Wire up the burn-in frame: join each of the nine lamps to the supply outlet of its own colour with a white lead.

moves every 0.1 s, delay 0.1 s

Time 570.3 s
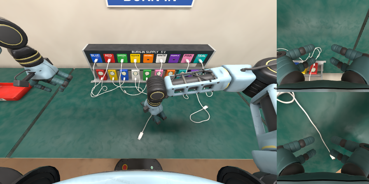C549 R515613303505600504564500423034t519475609i519525610m481525609r481475610e586541296 L413574319500600500400500501034t519525610i519475609m481475609r481525610e375536255 E500550

R478507469499467501500e479502509
R484510476499478501500e483504507
R490512482e487505505
R494510488499495501500
R497507493
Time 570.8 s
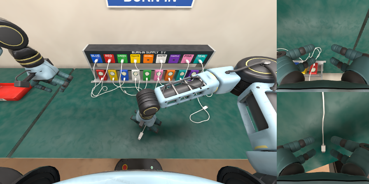C549 R508617294503600505587500451034t519475609i519525610m481525609r481475610e580543299 L413575319500600500400500501034t519525610i519475609m481475609r481525610e375537255 E500550

hold
hold
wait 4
R501500500
hold
hold
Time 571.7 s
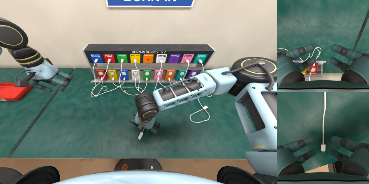C549 R507618292502600504588500452034t519475609i519525610m481525609r481475610e579543299 L413575319500600500400500501034t519525610i519475609m481475609r481525610e375537255 E500550

hold
R502509499502500499500t500505500i500496500m500495500r500503499
R502518500503500498500
R502523500504500498500i500495500m500495500r500503499
R502523500504500498500t500505500i500495500m500495500r500505500
R501519499r500505500
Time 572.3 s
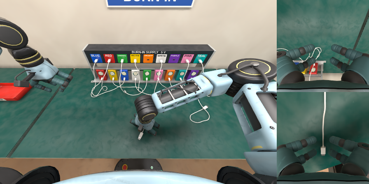C549 R507622293504600506588500452025t519479609i519521609m481521609r481477609e577545300 L413575319500600500400500501034t519525610i519475609m481475609r481525610e375537255 E500550

R501516499t500501500i500499500m500499500r500503500
R501511499t500503498i500495497m500496498r500504498
R501508499t500501500i500499500m500499500r500502500
hold
Ri500501501
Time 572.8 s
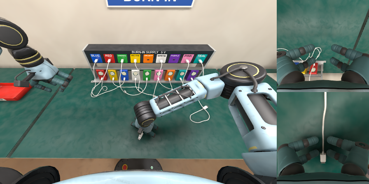C549 R507629293505599509588500452016t519484609i519516608m481516608r481483608e575548300 L413575319500600500400500501034t519525610i519475609m481475609r481525610e375536255 E500550

hold
hold
R501500499t500505500i500495500m500496501r500504501
R501499499
Rt500505500i500495500m500495501r500504501
Rt500505500i500495500m500495500r500505500
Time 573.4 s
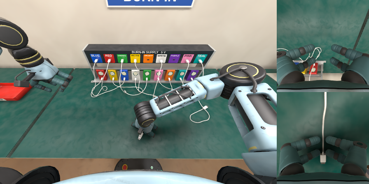C549 R507629293505600509588500452008t519488609i519512609m481513609r481487609e575548300 L413575319500600500400500501034t519525610i519475609m481475609r481525610e375537255 E500550

Rt500505500i500495500m500495500r500505500
Rt500505500i500495500m500495500r500505500
R501499499t500505500i500495500m500495500r500505500
Ri500496500m500495500r500505500
Rt500503498i500496498m500497498r500503498
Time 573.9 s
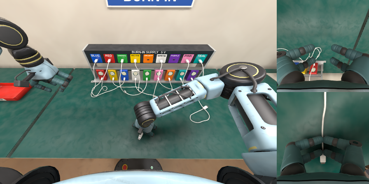C549 R507629293505599509588500452000t519494610i519507610m481507610r481492610e575548300 L413575319500600500400500501034t519525610i519475609m481475609r481525610e375536255 E500550

Rt500504497i500494496m500495497r500505497
R501497499m500495496r500505496
R501492499
R501486499
R501481499t500504497i500494496m500496497r500504497
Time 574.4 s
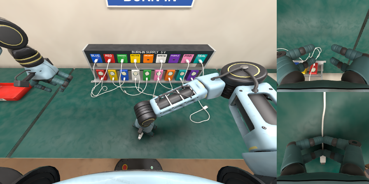C549 R508627293505599509588500452000t519495610i519507610m481505609r481494609e576547300 L413575319500600500400500501034t519525610i519475609m481475609r481525610e375536255 E500550

R500480499i500493495m500495496r500505496
R500481499t500505496
R501487499i500492494m500494495r500506495
Rm500493495r500507495
R501497499t500506496i500491494
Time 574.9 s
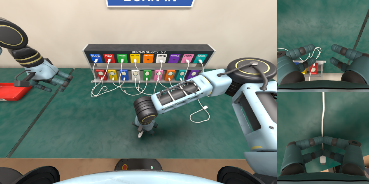C549 R507621293505599509588500452000t519495609i519506609m481505609r481494609e577544300 L413575319500600500400500501034t519525610i519475609m481475609r481525610e375537255 E500550

Rt500506495i500491493m500492494r500508494
Ri500490492
Rt500507495m500491493r500509493
Rt500507495i500489492 B501501500
Rt500507494i500489491m500490492r500510492 B508504500
Ri500488490m500489491r500511491 B520510500
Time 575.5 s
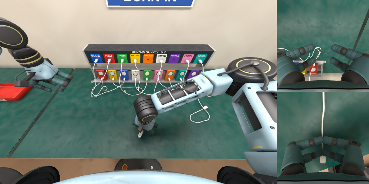C549 R507620293505599509588500452000t519496609i519506609m481505609r481494609e576544300 L413574319500600500400500501034t519525610i519475609m481475609r481525610e374537256 E500550

Rt500508494 B533516500
Ri500487489m500488490r500512490 B543521500
Rt500508493 B547523500
Rt500509493i500486489m500487489r500513489 B545522500
Ri500486488 B536518500
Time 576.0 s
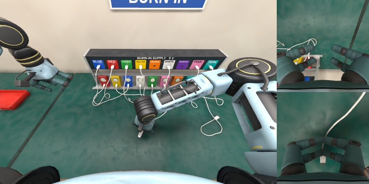C550 R508621292505600508588499452000t519496609i519506609m481505609r481494609e577544298 L413575319500600500400500501034t519525610i519475609m481475609r481525610e375536254 E500550

R502498496501500500500t500509492m500487488r500514488 B524512500
Rt500510492i500485487m500486488
Rm500486487r500514487
Rt500510491i500484486m500485486r500515486
R501500499i500484485
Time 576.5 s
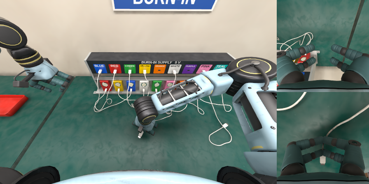C549 R507620293505599509588500452000t519496608i519506609m481505609r481494609e577544300 L413574318500600501400500501034t519525610i519475609m481475609r481525610e374537255 E500550

Rt500511491i500483485m500484485r500516485
Rt500511490i500483484m500484484r500516484
Ri500483483r500517484
Rt500512490i500482483m500483483r500517483
Rt500512489i500482482
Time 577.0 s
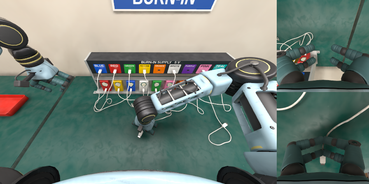C549 R507620293506599509588500452000t519496608i519505609m481505609r481494609e577544300 L413575319500600500400500501034t519525610i519475609m481475609r481525610e375537255 E500550

Rm500482482r500518482
Ri500481481m500482481r500518481
Rt500513489r500519481
Rt500513488i500480480m500481480r500519480
Ri500480479m500481479
Rr500520479
Rt500514487i500480478m500480478r500520478
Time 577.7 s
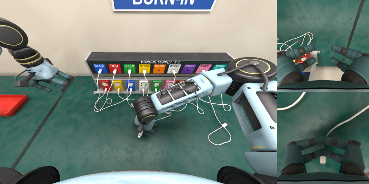C549 R507620293505599509588500452000t519496608i519505609m481505609r481494609e577544300 L413575319500600500400500501034t519525610i519475609m481475609r481525610e375536255 E500550

Ri500479477
Rt500514486m500480477r500521477
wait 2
R501490500500502500500
R502480501501505500500
R505470506501514500500
R508466510501524499500
R510466516501534499500
R512468519500542499500
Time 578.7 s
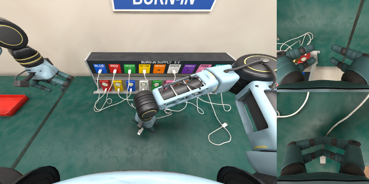C549 R509612295507599509579500438000t519496608i519505609m481505609r481494609e579539298 L413575319500600500400500501034t519525610i519475609m481475609r481525610e375537255 E500550

R513470522500547499500e509486494
R514472523500549499500e509486494
R514473523501549499500e508486494
R515473523501549499500e508488494
R515474523501550499500e508489494
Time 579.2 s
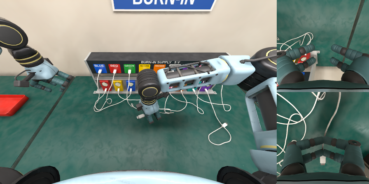C549 R514600303512599503528499404000t519496608i519505609m481505609r481494609e583534296 L413575319500600500400500501034t519525610i519475609m481475609r481525610e375537255 E500550

R515474523500550499500e507490494
R515474523500550499500e506490494
R515473523500550499500e506490494
R515473523500549498500e504490495
R515474522499549499500e506490494
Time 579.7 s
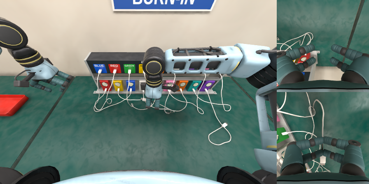C549 R519591312513599495468499405000t519496608i519505609m481505609r481494609e585531294 L413575319500600500400500501034t519525610i519475609m481475609r481525610e375536255 E500550

R515474522499549499500
R515474523499550499500
R516474524499550499500
R516476525500549499500
R515481530500548499500e500493497
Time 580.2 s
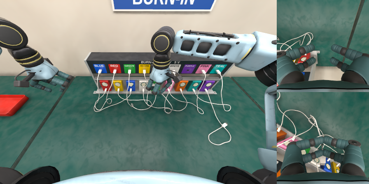C549 R525580322507599486412499452000t519496608i519505609m481505609r481494609e588527291 L413575319500600500400500501034t519525610i519475609m481475609r481525610e375537254 E500550

R514488535500545499500e496496500
R511501538499535500500e491501505
R508511537499523500500
R505516531
R503515523
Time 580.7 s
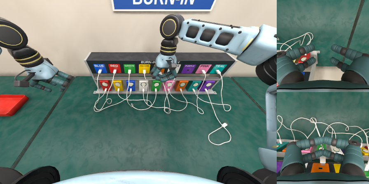C549 R529578334500598482400499498000t519496608i519505609m481505609r481494609e586527292 L413575319500600500400500501034t519525610i519475609m481475609r481525610e375537255 E500550

R501511514
R500507507
hold
R501502500501500500500
hold
